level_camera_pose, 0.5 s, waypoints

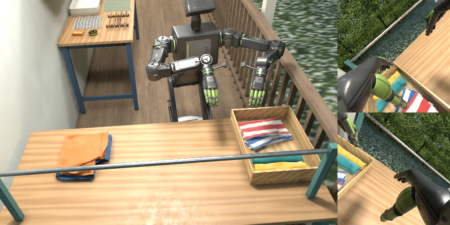R 215 1058 1288, 7 94 -32, 6 -33 -94, 96, tips 15 -12 123, 21 105 124, 4 106 125, -12 107 122, -28 104 102. L 416 1056 1273, -15 94 -30, 28 33 90, 96, tips 15 12 123, 21 -106 124, 4 -106 126, -12 -107 121, -28 -104 102. Base. Camera 2119, -2 66 75, 100 3 0
R554765572507594468506467406096t500500500i500500500m500500500r500500500l500500500 L604764568485594470528533590096t500500500i500500500m500500500r500500500l500500500 B500500500

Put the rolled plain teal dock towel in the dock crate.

R554765571507595468506468406096 L605765568485594470528533590096 B468494485
